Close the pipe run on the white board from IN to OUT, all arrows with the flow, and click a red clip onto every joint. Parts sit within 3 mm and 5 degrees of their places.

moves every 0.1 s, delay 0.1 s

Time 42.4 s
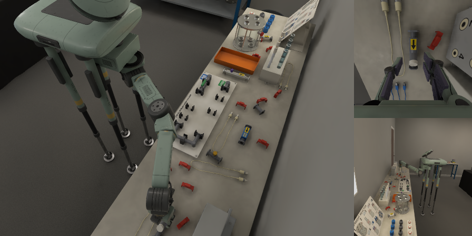C554 R485742298500600500588500453051e483687388

hold
hold
R501511500
R501524499
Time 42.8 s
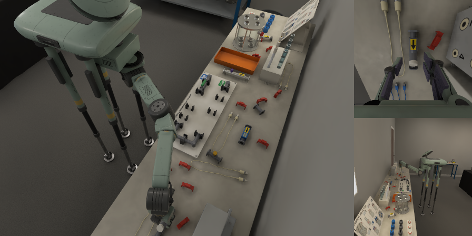C554 R485742298500600500588500453051e483687388

R501537500501500500500
R500539500
R500536501
R500527499500500500460
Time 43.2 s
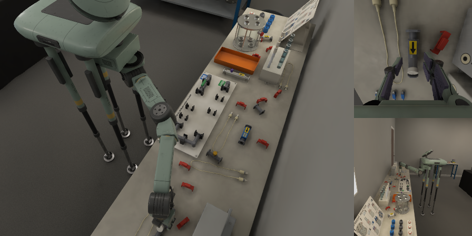C554 R485755298500600501588500453051e484693388

R500517500500500500460
R500509500499500500460
R500503500499500500460
R500501500500500500461
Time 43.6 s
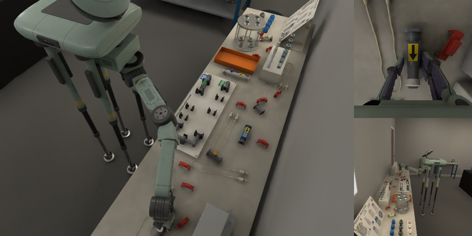C554 R485763298500600500588500453039e485697388

hold
hold
hold
hold
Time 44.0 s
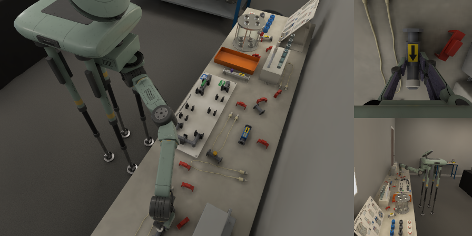C554 R485763298500600500588500453029e485697388

R500488500
R501474501
R505459506
R512453514
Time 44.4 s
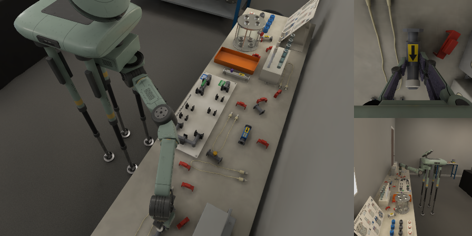C554 R485759298500600500588500453029e485695388

R522459527
R528470537
R532483545
R533489547
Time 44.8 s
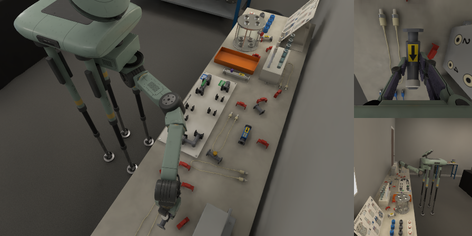C554 R493743307501600500588499453029e496684398

R532494549
R531497550
R530499552
R528499551
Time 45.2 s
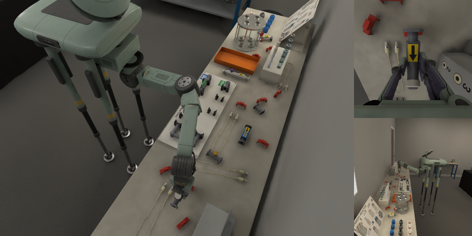C554 R506740327501600500588499453029e512678417

R526500551
R525501553e520497552
R523500554
R521500554
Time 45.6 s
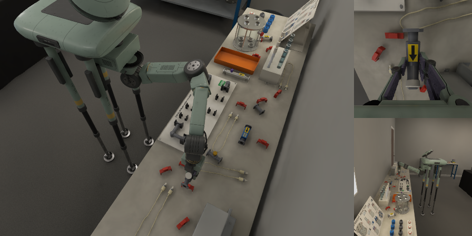C554 R517740348500600500588499453029e522675439

R519500555
R518500556
R516499555
R514500557
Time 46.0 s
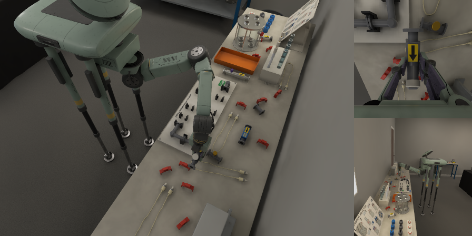C554 R524740371500600500588499453029e525672461

R512500558
R511500558e492502556
R508500557e492513555
R506500556e491520554
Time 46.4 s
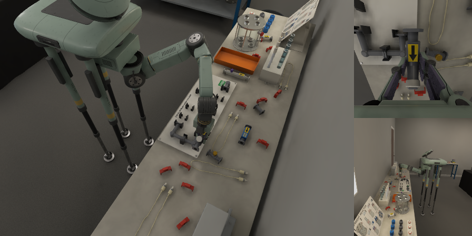C554 R530740394500600500588499453029e523671484

R505500557e485515554
R504499559e478508554
R501500558
R499500557
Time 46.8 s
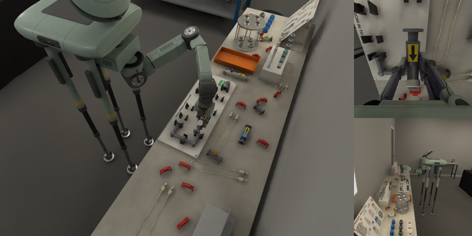C554 R532740418500600500588499453029e517677507

R497500557
R495500558
R493501558
R492502556e458514541
